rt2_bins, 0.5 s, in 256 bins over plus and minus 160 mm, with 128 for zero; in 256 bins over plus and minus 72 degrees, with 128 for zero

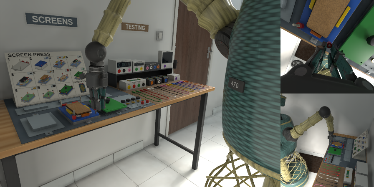R 591 -360 62, 0 0 -100, -64 -77 0, 15. Base. Camera 487 412 349, -10 -95 -29, -99 10 3

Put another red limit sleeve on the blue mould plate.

0 126 126 123 128 128 128 255 128 128 128
